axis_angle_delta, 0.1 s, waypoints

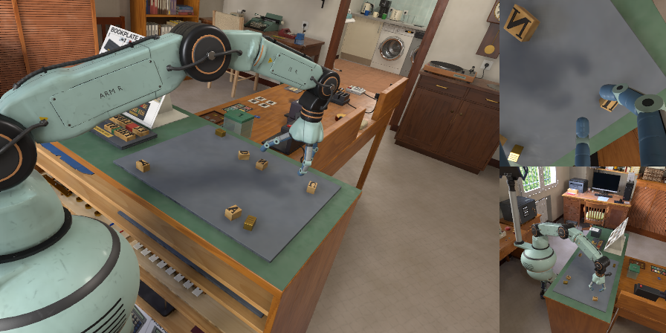R -282 -639 938, 1 0 -100, -97 -24 -1, 101, tips 0 -111 126, 28 16 147, -28 16 147. Base. Camera -586 164 1412, 43 -74 -51, -81 -57 14

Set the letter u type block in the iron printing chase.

position: -2.7 -0.9 -0.4; rotation: -0.68 0.70 0.20 0.5; gripper: 10.1; thumb: 0.0 0.1 0.1; index: 0.0 0.0 0.0; middle: 0.1 0.0 0.0
base: -0.1 0.0 0.0
